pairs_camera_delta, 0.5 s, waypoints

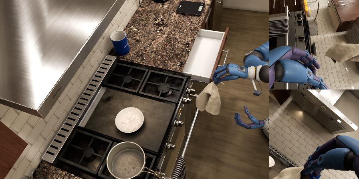R 407 -42 1253, -58 36 73, -75 -58 -31, 0, tips 14 32 145, 21 40 142, 6 45 143, -10 39 136. L 638 131 1488, -65 -76 -2, 76 -65 3, 46, tips 15 -11 144, 23 -72 142, 6 -72 142, -10 -73 138. Camera 2310, -17 -59 -79

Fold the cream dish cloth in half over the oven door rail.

R: position x=-23 y=+21 z=-5 rotation rx=-0.1 ry=-0.2 rz=+0.0 thumb thumb_x=+3 thumb_y=+27 thumb_z=-4 index index_x=-2 index_y=-13 index_z=-8 middle middle_x=-1 middle_y=-10 middle_z=-5 ring ring_x=+0 ring_y=+0 ring_z=+0 | L: position x=+11 y=-1 z=+10 rotation rx=+26.8 ry=+9.4 rz=+11.6 grip=-3 thumb thumb_x=+0 thumb_y=-1 thumb_z=+0 index index_x=+0 index_y=+2 index_z=+0 middle middle_x=+0 middle_y=+2 middle_z=+0 ring ring_x=+0 ring_y=+1 ring_z=+0
